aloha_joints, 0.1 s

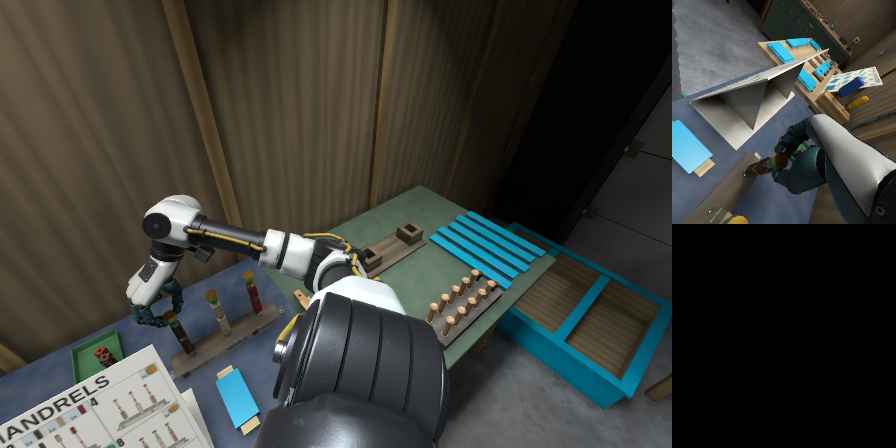R joints 12 52 101 84 -86 -50, 426 -376 1004, -1 0 -100, 45 89 -1, 17, tips 14 30 124, 24 61 125, 6 62 125, -10 41 61, -21 40 56. Torso joints 446. Base. Head -79 40. Camera 8 -89 1559, 15 -75 -64, -98 -20 0
[0.214, 0.916, 1.771, 1.464, -1.499, -0.867, 0.18, 0.014, 0.030, 0.124, 0.024, 0.061, 0.125, 0.006, 0.062, 0.125, -0.010, 0.041, 0.061, -0.021, 0.040, 0.056, 0.446, 0.000, 0.000, 0.000, -1.370, 0.694]

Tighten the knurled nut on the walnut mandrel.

[-0.011, 1.052, 1.960, 1.297, -1.139, -0.365, 0.01, 0.016, 0.043, 0.121, 0.023, 0.055, 0.123, 0.006, 0.055, 0.123, -0.010, 0.041, 0.059, -0.021, 0.040, 0.054, 0.446, 0.000, 0.000, 0.000, -1.368, 0.694]
